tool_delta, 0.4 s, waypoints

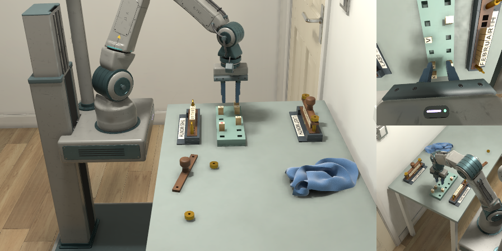R 112 722 1557, 0 100 0, -100 0 3, 34. Camera 1594, -2 47 88, 100 4 0

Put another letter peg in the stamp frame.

R486477514501500500500
